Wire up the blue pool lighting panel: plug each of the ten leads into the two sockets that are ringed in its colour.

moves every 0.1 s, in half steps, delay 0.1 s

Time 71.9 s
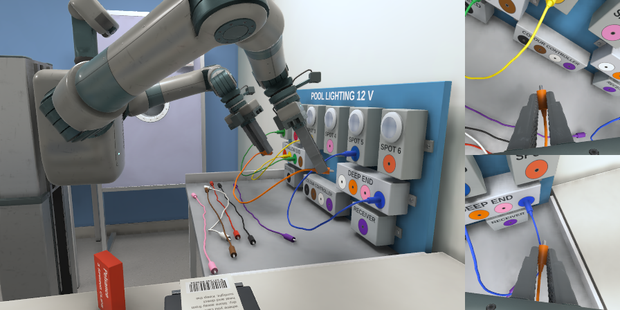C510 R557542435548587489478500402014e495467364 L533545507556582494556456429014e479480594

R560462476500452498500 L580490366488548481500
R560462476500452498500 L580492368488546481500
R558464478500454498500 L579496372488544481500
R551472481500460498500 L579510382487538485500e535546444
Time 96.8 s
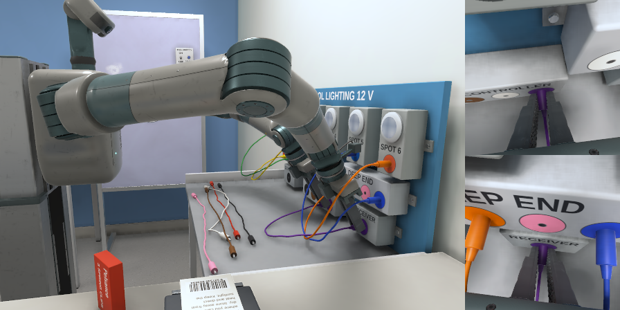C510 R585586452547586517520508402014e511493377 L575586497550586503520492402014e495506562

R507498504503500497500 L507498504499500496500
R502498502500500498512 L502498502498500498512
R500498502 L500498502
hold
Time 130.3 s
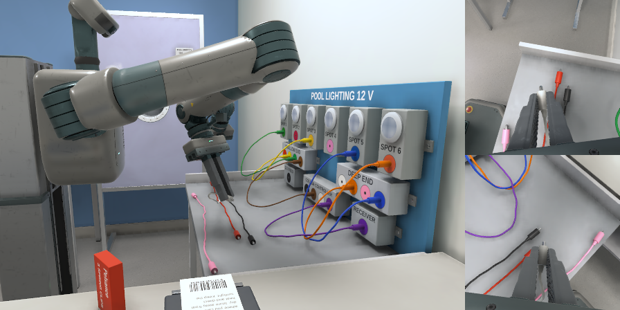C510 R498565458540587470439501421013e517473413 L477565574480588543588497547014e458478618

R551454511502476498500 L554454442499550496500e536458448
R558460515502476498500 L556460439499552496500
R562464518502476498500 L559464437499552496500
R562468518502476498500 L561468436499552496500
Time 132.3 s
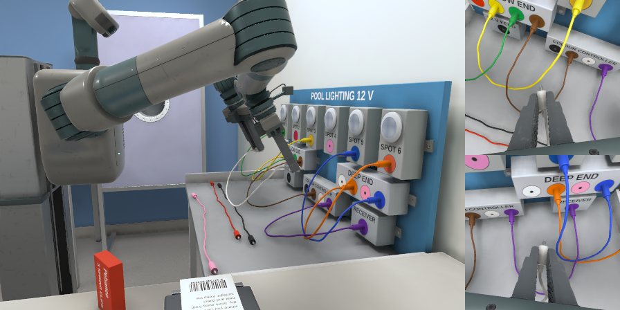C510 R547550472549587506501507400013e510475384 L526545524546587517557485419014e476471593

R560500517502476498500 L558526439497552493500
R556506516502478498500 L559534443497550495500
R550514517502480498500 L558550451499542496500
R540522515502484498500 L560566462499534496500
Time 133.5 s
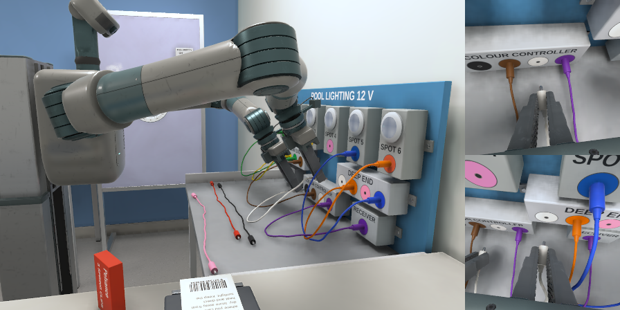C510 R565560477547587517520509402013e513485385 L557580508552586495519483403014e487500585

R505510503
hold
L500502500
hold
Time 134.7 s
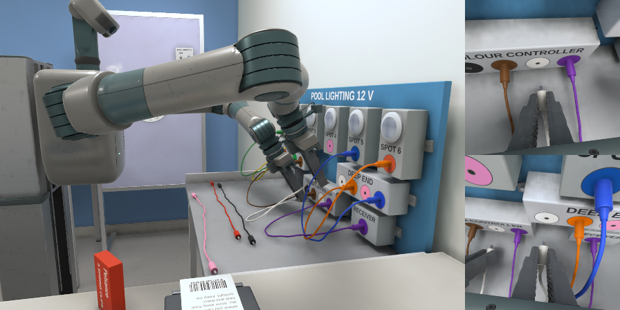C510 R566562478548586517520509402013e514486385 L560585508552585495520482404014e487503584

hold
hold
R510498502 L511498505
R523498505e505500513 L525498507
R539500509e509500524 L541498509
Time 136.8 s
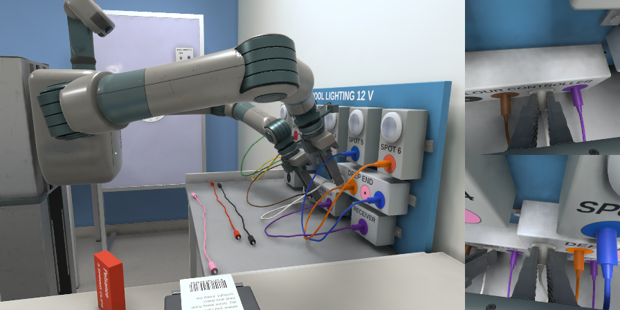C510 R579562481548586517520508402013e516488393 L573585511551586496520483403014e489505579

R523498505 L523496505
R516498503503500497500 L516496503499500494500
R508498502 L508496502
R500498502500500498513 L500498500499500496512
R500498502
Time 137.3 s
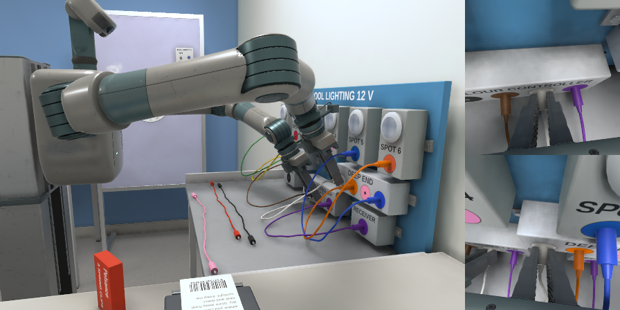C510 R579562481548586517520508402013e516488392 L573585511552585495520483403014e489505580

L500498502
L496500501500500498500
R496498501
R494494499 L492492500
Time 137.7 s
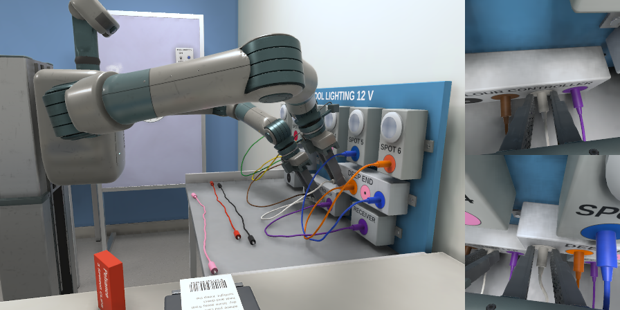C510 R579562481548586517520508402026e516487391 L573585511553585495520483404026e489504581

R490488498 L484480500
R482478496 L469456501
R477474495 L454436502
R475472494 L438414505
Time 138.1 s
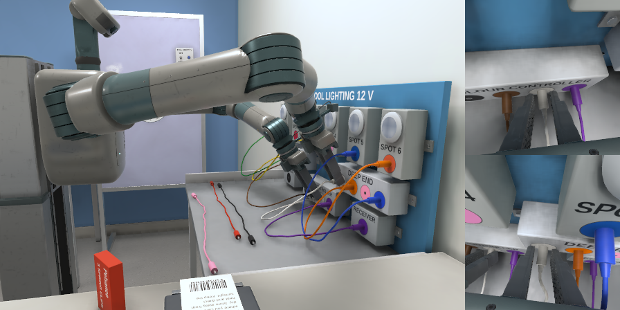C510 R578561480549586517520508402026e515486390 L570582511553585495520483403026e488501583

R475474494 L427400507e476426536
R475474494 L421388507e472418537
R473470494500504500500 L418384509500496502500
R471454492500510502500 L421384514502490502500
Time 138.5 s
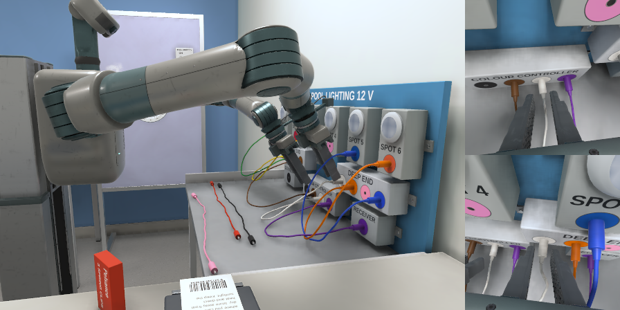C510 R574557479549586517520508402026e514484388 L559566512553584495519482404026e484489589

R468436489500518502500 L427384523501482504500
R462414486500528502500e488440516 L433384535501470504500
R456400484498538502500 L439388546503462505500
R449402481498544502500 L438404560503456505500
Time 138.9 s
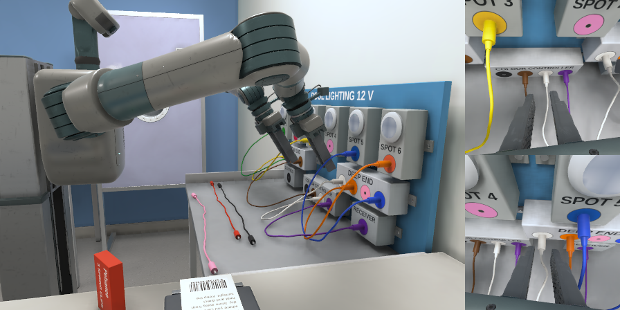C510 R569547477550586512509509401026e512475388 L548548515552585501530483406026e479476592

R442418477498548502500 L433426571503452507500
R435450471498548502500 L427462582503450507500
R429478468497550503500 L421492589505450507500
R425500467497550503500 L418522595505450507500e474492533
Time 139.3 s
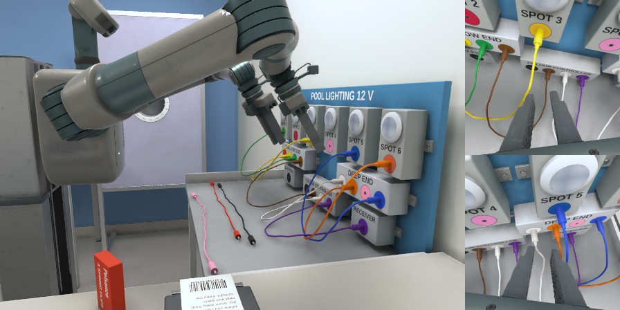C510 R560535473550586498484508402026e510467392 L538538526548587515553485417026e474468595

R425514467495550503500 L416540596505450505500e476500536
R424522465496548501500 L416552596505450505500
R424528465496548501500 L416558594503450505500
R424536465497548503500e506494530 L416560594503450507500
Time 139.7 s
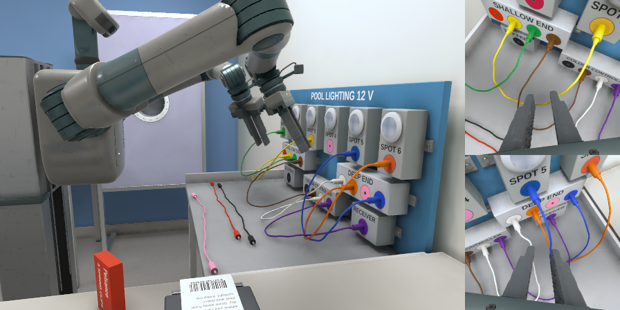C510 R549537468547587484458506410026e510464396 L525544542539587529574489434026e470469601

R425542467497550503500e509500533 L416562592503450507500
R425552467497550503500 L416560592505450507500
R423560467498550502500 L416562592505450507500
R424572465497550503500 L416562592505452507500
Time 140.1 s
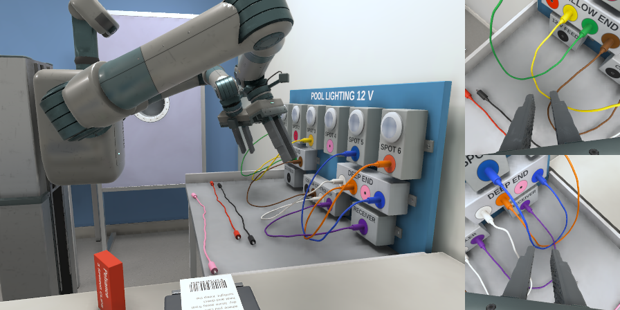C510 R537544463539587471435504424026e511465401 L512554556527588539590492456026e466474608

R424582465497548503500 L416562594503450505500
R425592467497548503500 L416560592503452505500e465542550
R425600467498548502500 L416562592503450505500e460540551
R429604468498550502500 L422564585505452507500
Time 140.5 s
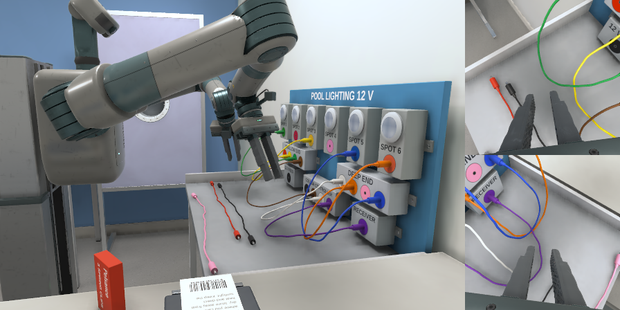C510 R525558457529587460417502444026e515472405 L499564571513588546598495482026e460481617

R433608469498550502500 L428572578505452507500
R446608474498546502500e524574522 L441580563503454507500
R459604481498542502500 L455584547503456505500
R474584488500534502500 L471574529503466503500
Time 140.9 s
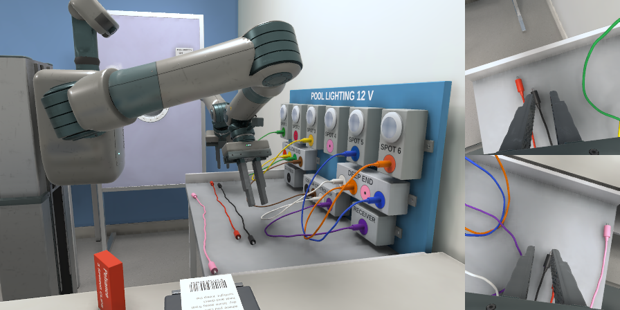C510 R516575453517587453405501468026e519484408 L488576583497587549600499508026e456489623

R485562493500524502500 L482558517503476503500
R493536496500514500500 L490534506502486500500
hold
hold
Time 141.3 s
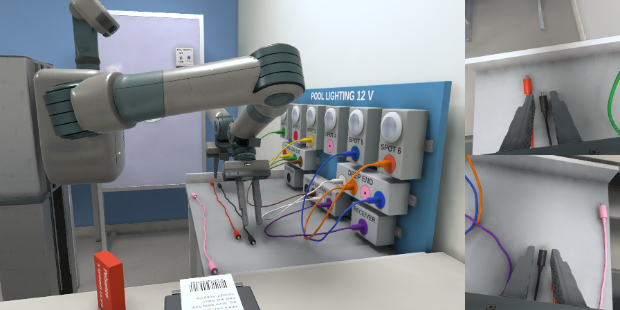C510 R513585452510586450402500481026e520490410 L486585587489586549598500521026e457494623

hold
hold
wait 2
R499500496 L500498498
L501498496
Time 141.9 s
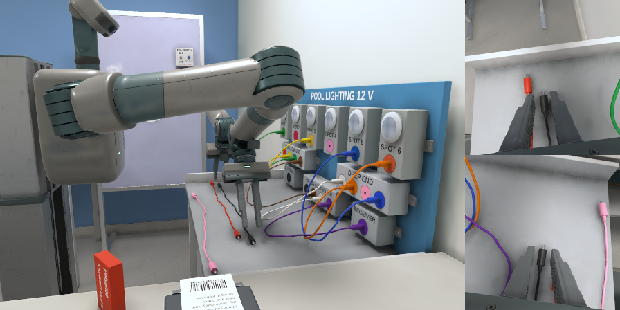C510 R513585452510586451402500481026e520490410 L485586587489586549598500522026e457494623

hold
hold
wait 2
R498508498 L498506498
R498518498500502500500 L498518498
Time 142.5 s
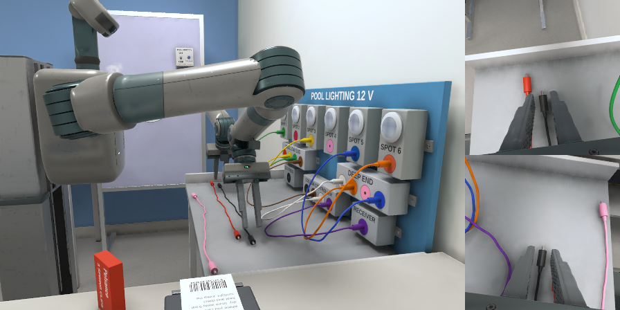C510 R513585451510586451402500481026e520490409 L486586586489586549598500522026e457495623

R497532497 L498532498500498500500
R496540499 L498540500
R498540500 L498540500
R498534500 L498534500
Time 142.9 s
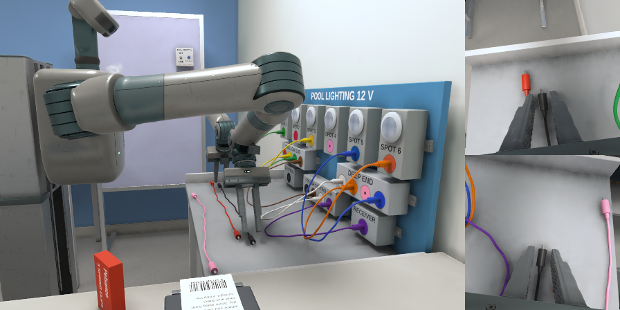C510 R513590451509586450402500482026e521494410 L486591586489586549597500523026e458498622

R496526499 L498524498
R498518498 L498518498
hold
hold
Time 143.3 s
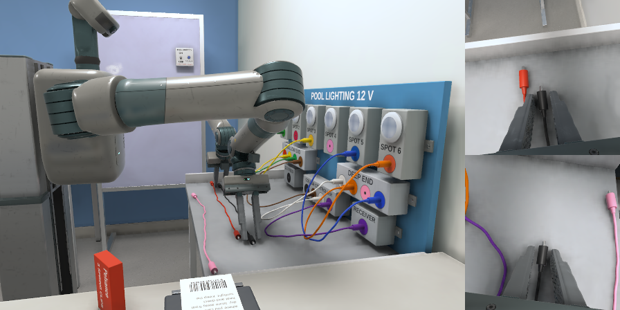C510 R513595451509586450402500482026e521497411 L486595586488586549597500523026e459501622

hold
R498502500500502500474 L498504498500500500475
hold
hold
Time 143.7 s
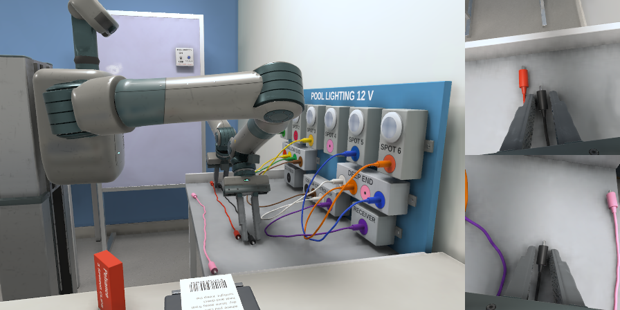C510 R513595451509586450402500482014e521497411 L486595586488586549597500523014e459501622

R500502498502500500500 L500504500
L500502500
R500492500 L500492498
R500478500 L500480498
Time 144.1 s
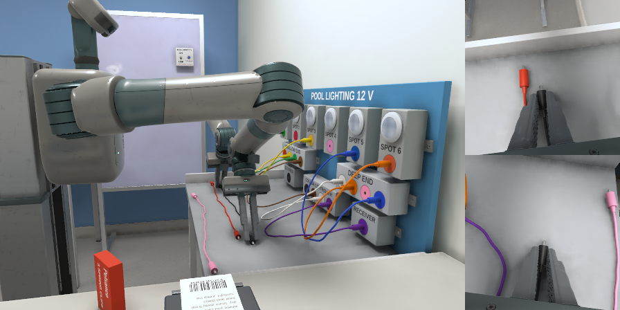C510 R513595451509586450402500483013e521497411 L486595586488586549597500523014e459501622

R500458502 L501458496e496472501
R497442503e494458499 L499442494e496460501
R495442503 L497440493
R495450503 L497450495
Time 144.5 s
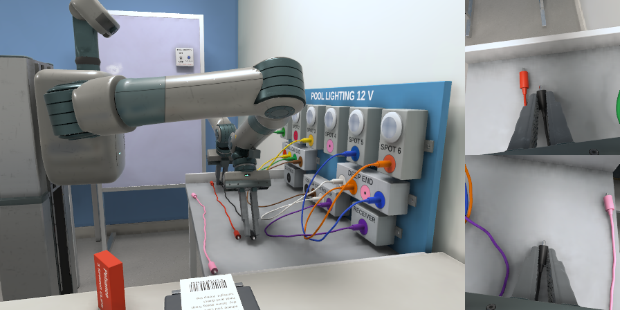C510 R513589452509587451402500482013e521492410 L486589585489587549597500523014e458496622

R498468502 L498468498
hold
L498492498
hold
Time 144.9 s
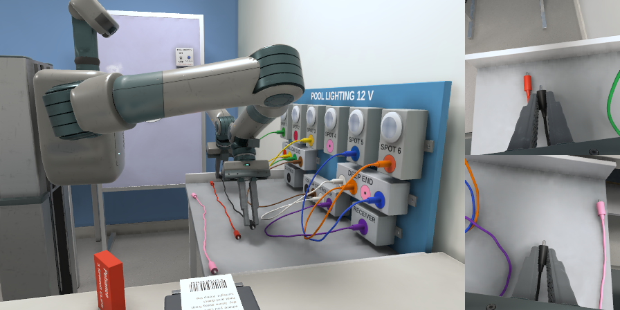C510 R513584452509587451402500482013e520489410 L486584585488586549597500523014e458493622

hold
hold
hold
hold
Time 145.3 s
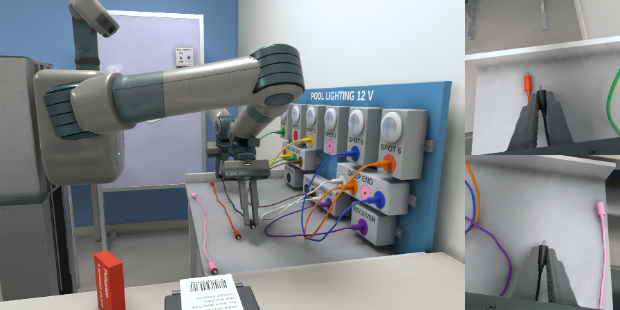C510 R513584452509587451402500482013e520489410 L486584585488586549597500523014e458493622

hold
R498488500500496500500 L500490498500504500500
R499476504500490500500 L500480498500510500500
R500456510500478500500 L504460499500522500500
R500438516500468498500 L507444497500532500500
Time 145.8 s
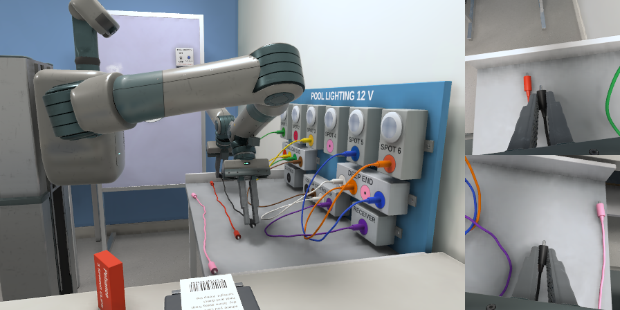C510 R513582453510587451402500479013e520487410 L486582585490586549598500520014e457492622

R503426531502458498500 L515428495500540500500
R508422547502454498500 L524422495500546500500
R511426562502450498500e488442534 L532422493500550500500
R515430573502450498500 L539424492500552500500e476450505
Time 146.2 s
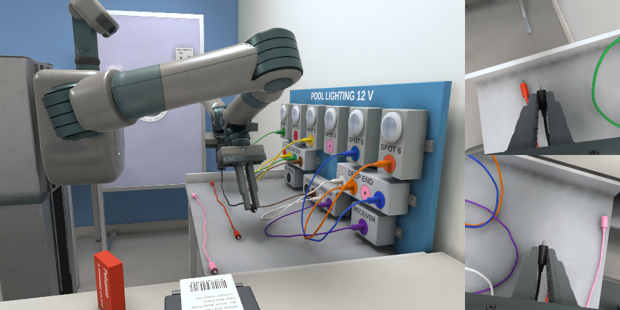C510 R514571458521587456409501458013e518478413 L489572585501587550600500498014e453485624

R515436581502448498500 L543430491500552500500
R516440585502448498500 L545434489500552500500
R515444589503448497500 L547440490500552500500
R517448592503448497500 L550446488500552498500
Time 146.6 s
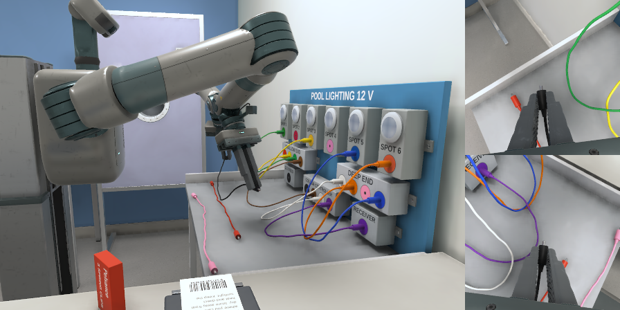C510 R517561471533587464425502434013e516471420 L496561583515587547595500470014e449478625

R516452594505448497500 L550454488500552498500
R518456594504448499500 L550460488500552498500
R518458594504448499500 L550466488500552498500e475490511
R520458595502448498500 L552470487500552500500
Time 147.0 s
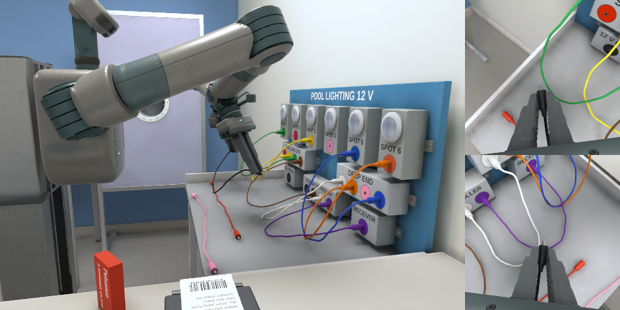C510 R520553486543587477446504416013e515468425 L504554582528587541583500444014e445476627

R518458596503448497500 L552476487500552500500
R518458596503448497500 L552482487500552500500
R518460596505448497500e494488519 L552486489500552498500
R518460596505448497500 L552490489500552498500
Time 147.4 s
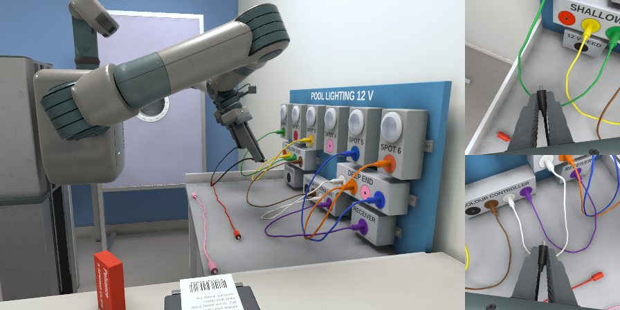C510 R523547502548587491472505404013e514465430 L513551580538587531563500423014e441476629

R518460594504448499500 L550494488500552498500
R518460594504448499500 L550498488500552498500
R522470589504452499500 L550508488500550498500
R528488580505456497500 L549520490500544498500e494522511
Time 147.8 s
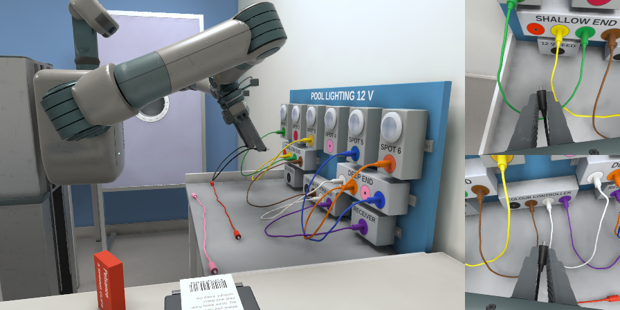C510 R526541517549587506500507400013e513465433 L521550579546587519539500408014e438479632

R535522565503466497500 L548540494500534500500e507526504
R547554549502478498500 L546556498500522500500e519530498
R555586537502488498500 L545570502500512500500e528540496
R561604528 L546576506e532542493
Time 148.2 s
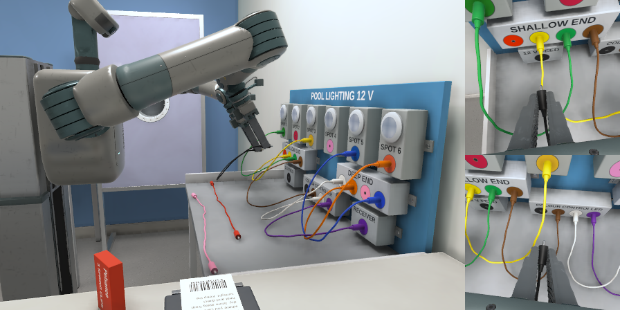C510 R532545528548587516518508402013e516472436 L529557579549587511522500402014e440483632

R564616524 L545580508e537542488
R565620522 L545582508
R565622520 L543580507
R565620520 L544580505
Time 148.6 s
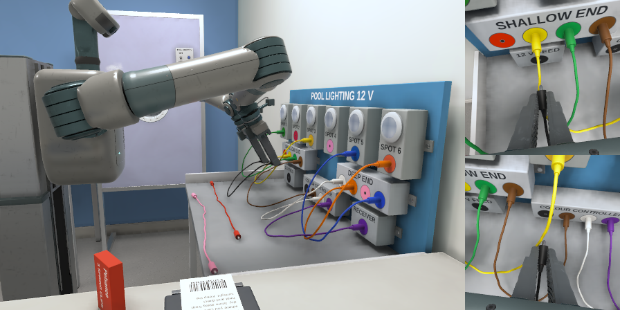C510 R542563533547586517520509402013e519485439 L536570580549587510520500402014e445490630

R559610519 L541574507
R551596517 L538566504
R539570510 L528550504
R525546506 L518534502
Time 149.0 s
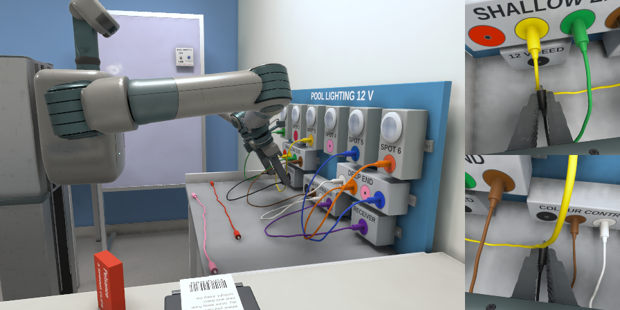C510 R552581536547586517520509402013e520497443 L543582581549587510520500402014e450496628

R512522503 L510518500
R504510501500500500500
hold
hold
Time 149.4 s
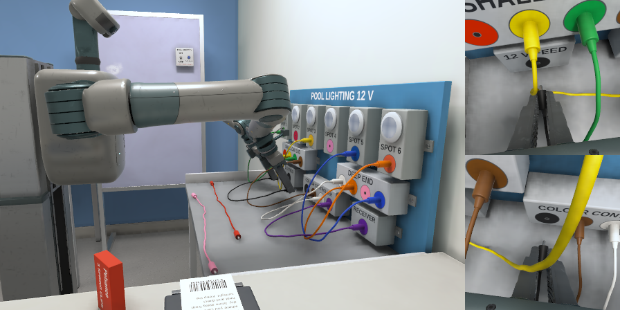C510 R554586537548586517520509402013e520500444 L545586582549587510520500402014e451498627

R498498498
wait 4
R499496496
hold
hold
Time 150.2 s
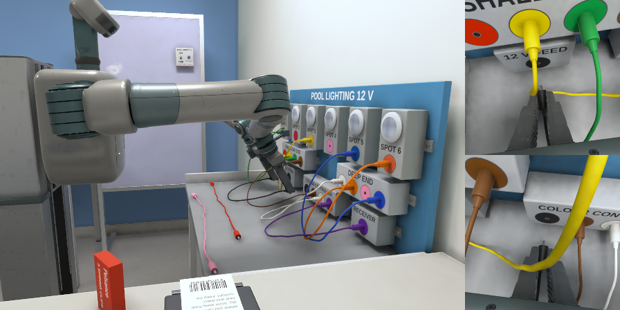C510 R554586537548586517520509402013e520500444 L545586582549587510520500402014e452498627

hold
hold
R510498500 L510496500
R524498503 L524496503
R540498507 L541496507
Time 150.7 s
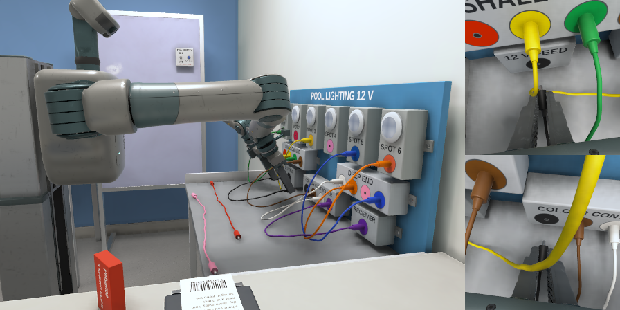C510 R556586537548586517520509402013e520500444 L547586582549587510520500402014e452498627

R549498509 L552498507e529502478
R549498509500500498500 L550498507500502498500e527500479
R541498507501500496500 L542498505501500496500
R534498505501500494500 L534498505501500494500
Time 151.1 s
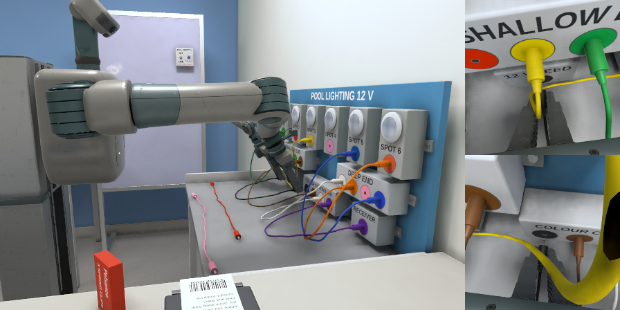C510 R564586538548586517520508402013e520501446 L554586584549586510520500402014e456498624

R530498504502500492500 L530498504502500492500
R534498505503500488500 L534498505503500488500
R540500507503500486500 L541500507503500484500
R540498507 L541500507503500488500
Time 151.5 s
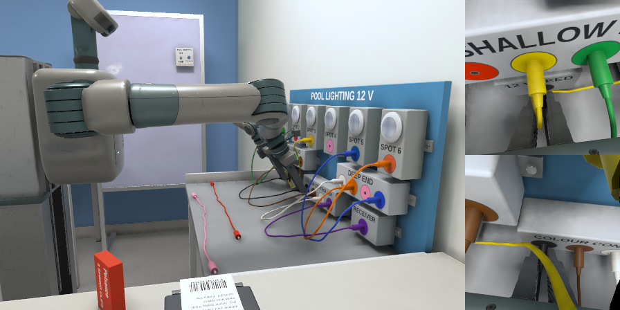C510 R567586539551584517520508402013e519503448 L557586584552585510520500402014e457499623

R534498505503500495500 L539498509502500492500
R534498505502500500500 L536498506500500500500
R534496505502500500500 L534498505500500500500
R534496505502500498500
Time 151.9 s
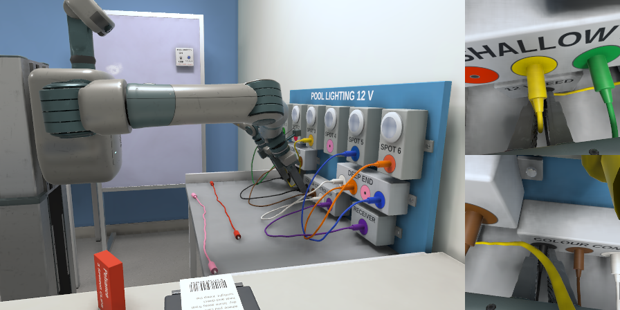C510 R567586539549586517520508402013e519503449 L558586584550586510520500402014e459499622

L534498505501500496500
hold
hold
hold
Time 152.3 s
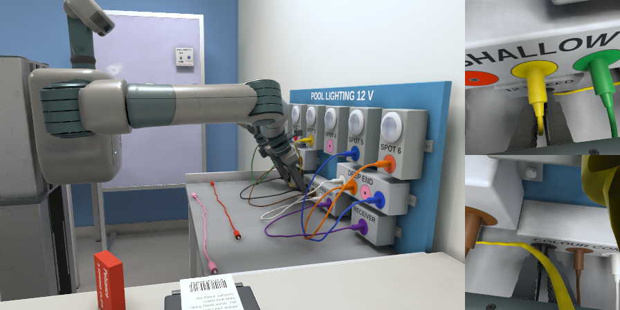C510 R567586539547587516520508402013e519503449 L558586584548587510520500402014e459499621

hold
R526498504503500495500 L526498504
R518498502 L518498504502500492500
R508498500 L508498502501500494500
R500498498503500497512 L502498498501500496512
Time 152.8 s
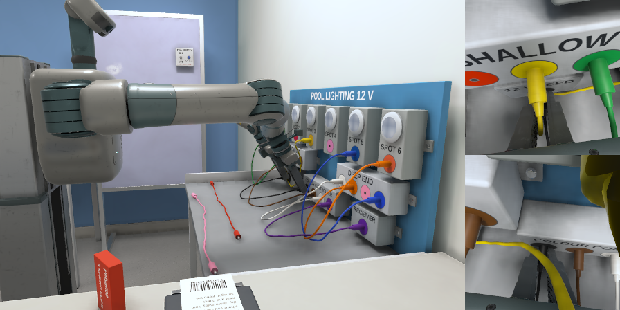C510 R567586539547587517520508402013e519503449 L558586584549587510520500402014e459499622

L500498498
R501498496
hold
R497496497
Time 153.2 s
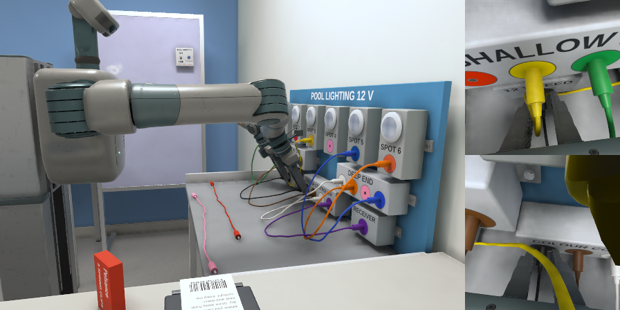C510 R567586539548586517520508402025e520502448 L558586584549586510520500402025e459498622

R493488496 L498492500
R485476493 L492482498
R472456490 L480466496
R456432484 L469450493
